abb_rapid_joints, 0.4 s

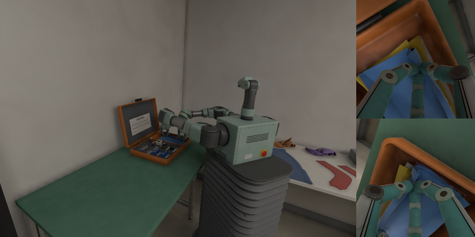R joints 93 -13 -102 53 -120 98 85, 577 114 46, 15 -8 -99, -64 75 -16, 0, tips 0 -14 145, 6 0 147, -4 1 147. L joints 95 23 -109 51 -101 75 -42, 716 228 46, 27 -6 -96, 63 -74 23, 2, tips 0 16 144, 4 1 147, -6 1 147. Torso joints 329. Base. Camera -607 678 622, 88 -38 -28, -39 -92 4
T_ROB_R: MoveAbsJ [93.1,-12.8,-101.9,52.8,-120.2,98.4,85.4], vmax, fine, tool0;
T_ROB_R: g_MoveTo 0.4;
T_ROB_R: Set_thumb [0.0,-14.4,144.8];
T_ROB_R: Set_index [6.2,0.5,147.1];
T_ROB_R: Set_middle [-3.9,0.9,146.5];
T_ROB_L: MoveAbsJ [94.5,23.4,-108.9,51.5,-101.1,74.5,-41.8], vmax, fine, tool0;
T_ROB_L: g_MoveTo 1.7;
T_ROB_L: Set_thumb [0.0,16.2,144.3];
T_ROB_L: Set_index [4.2,1.2,146.7];
T_ROB_L: Set_middle [-5.8,1.2,146.8];
Set_torso [328.9];
Set_base [0.0,0.0,0.0];

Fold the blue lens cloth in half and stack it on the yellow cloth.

T_ROB_R: MoveAbsJ [93.4,-12.7,-101.5,53.3,-119.9,98.5,85.5], vmax, fine, tool0;
T_ROB_R: g_MoveTo 10.1;
T_ROB_R: Set_thumb [0.0,-3.3,139.5];
T_ROB_R: Set_index [-15.4,-9.1,132.3];
T_ROB_R: Set_middle [15.9,-8.9,132.2];
T_ROB_L: MoveAbsJ [94.9,23.2,-109.2,50.9,-100.8,75.8,-42.8], vmax, fine, tool0;
T_ROB_L: g_MoveTo 14.3;
T_ROB_L: Set_thumb [0.0,6.5,139.4];
T_ROB_L: Set_index [-16.9,10.1,131.2];
T_ROB_L: Set_middle [16.3,9.5,132.0];
Set_base [0.1,-0.2,0.0];
